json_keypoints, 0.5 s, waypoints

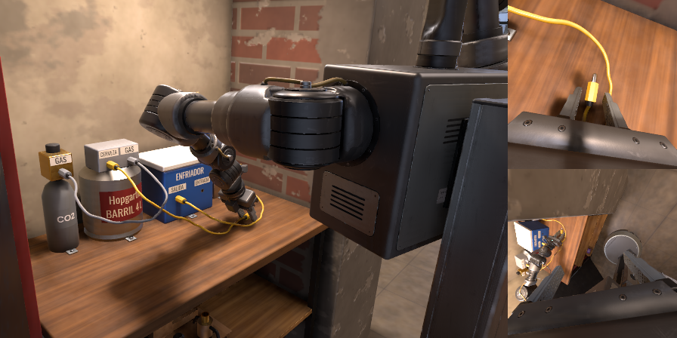R 250 -355 491, 27 28 -92, -59 -71 -39, 110. L 598 -1 16, 20 -52 -83, -93 -36 0, 39. Camera -337 618 534, 79 -53 -31, -55 -84 5
{"right": {"points": [218.0, -388.7, 601.9, 288.7, -309.3, 516.3, 211.9, -401.5, 466.1]}, "left": {"points": [573.3, 61.4, 115.1, 569.9, -11.9, 15.6, 625.3, 9.8, 15.5]}}

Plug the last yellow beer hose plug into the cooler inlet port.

{"right": {"points": [219.5, -389.4, 601.6, 290.1, -310.0, 516.0, 213.3, -402.1, 465.8]}, "left": {"points": [574.7, 59.7, 113.1, 589.4, -6.6, 13.6, 608.4, 0.8, 13.6]}}
